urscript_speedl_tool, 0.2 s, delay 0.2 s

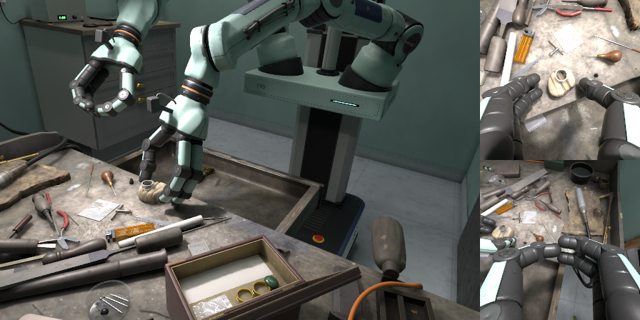R -296 257 694, -24 73 -64, -94 0 35, 0, tips 0 -10 157, 15 6 159, -15 6 159. L -138 349 572, -35 88 -31, -66 0 75, 70, tips 0 47 177, 15 -46 178, -15 -46 178. Camera 453, 3 45 89, 100 -6 0

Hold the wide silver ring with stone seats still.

speedl(in_tool([0.000, 0.000, 0.000, 0.00, 0.00, 0.00]), a=5) # right
rq_move(255) # right
set_thumb([0.000, 0.017, -0.013]) # right
set_index([0.000, -0.013, -0.008]) # right
set_middle([0.000, -0.013, -0.008]) # right
speedl(in_tool([0.000, 0.000, 0.000, 0.00, 0.00, 0.00]), a=5) # left
rq_move(142) # left
set_thumb([0.000, -0.011, -0.002]) # left
set_index([0.000, 0.012, -0.001]) # left
set_middle([0.000, 0.008, -0.002]) # left
